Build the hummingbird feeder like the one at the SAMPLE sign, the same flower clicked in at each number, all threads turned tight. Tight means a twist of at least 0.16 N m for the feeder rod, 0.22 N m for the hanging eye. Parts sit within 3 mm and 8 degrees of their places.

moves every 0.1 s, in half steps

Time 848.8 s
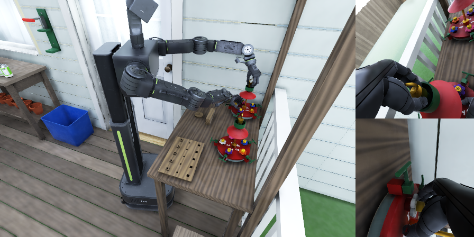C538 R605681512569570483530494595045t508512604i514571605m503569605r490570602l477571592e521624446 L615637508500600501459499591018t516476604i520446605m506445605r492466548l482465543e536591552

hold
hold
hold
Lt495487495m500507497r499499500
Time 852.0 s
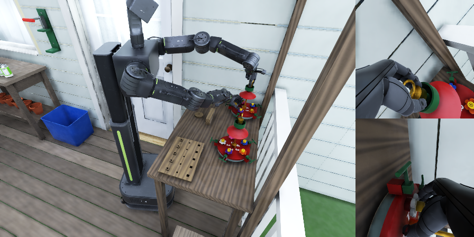C538 R605681512569570483529494595045t508512604i514571605m503569605r490570602l477571592e521624446 L615637508500600500444500417019t513477604i520446605m505446605r492467553l482467548e536580526

L500502502500552500500t501490498i499505499m500506498l501499498
L500504502500588500500r500500498e498470603
L500502502500616500500t500489497i500506498r500500498l500500498
L498502501498628501500t499487496i499507498r500500498l500500498
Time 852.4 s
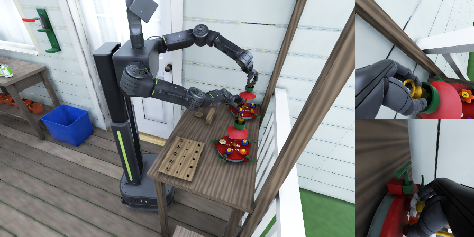C538 R605681512569570483529495595045t508513604i514571605m503569605r490570602l477571592e521624446 L615637508500600501409500459019t514478605i520447605m505446605r492467551l482466546e536574541

L498502501498632501500t499486496m500506498r500500498
L498502500498632500500t499485496i499508498r500499498l500500498e487530592
L500502500499632498500t499486496m500507497
L500500500499628498500r500499499l500499499
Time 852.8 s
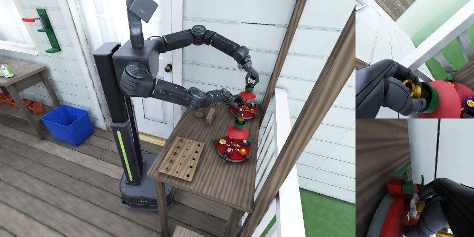C538 R605681512569570483530494595045t508512604i514571605m503569605r490570602l477571592e521624446 L614637507499600501408499538018t513477604i520447606m505446605r492466549l482466544e534577558

L501500502498624500500m500508497r500499499l500499499
L503500503498618500500
L501502502496608499500
L500502500496574499500r499499499l500499500
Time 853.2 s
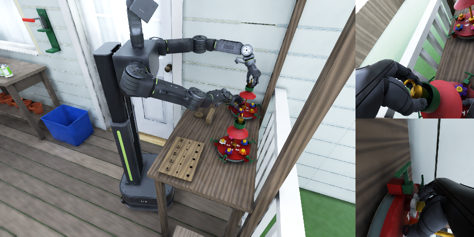C538 R605681512569570483529494595045t508512604i514571605m503569605r490570602l477571592e521624446 L615637508500600501454499589019t514477604i521446606m506446605r492465548l482465543e536590554

L498502500496538499500
hold
Lt498487497i498507498m499506498
hold
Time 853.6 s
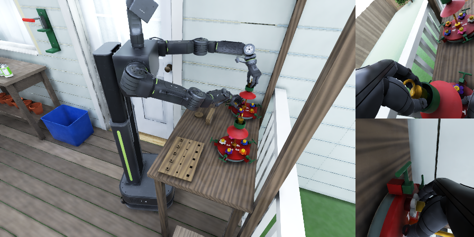C538 R605681512569570483529494595045t508512604i514571605m503569605r490570602l477571592e521624446 L615637508500600500463500593019t514477604i520446606m505446605r491464547l482465543e537592548

L498502500500496500500t499490497i499505498m500505498
L498500500500484500500t500497499i500502499m500502499
L500498502500464500500t501500500i501499500m501500500
L500498502502430500500t501501500i500498500m500499500e483468566
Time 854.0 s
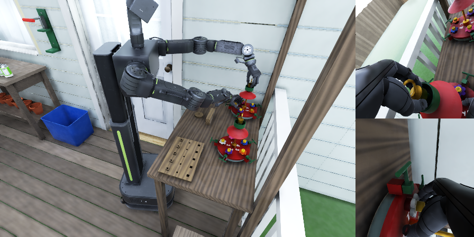C538 R605681512569570483529494595045t508512604i514571605m503569605r490570602l477571592e521624446 L615637508500600500450500587021t514479605i521445606m506445606r491464547l482465543e536591553

L500498500500400500500t501502500i500498500m500498500
L496500499498382500500t500502500i500498500m500498500e486422531
L497500497498376500500t500505500i500493500m500494500r500501501l500501501
L499500498498374500500t499506500i499491500m500493500r500502503l500500502
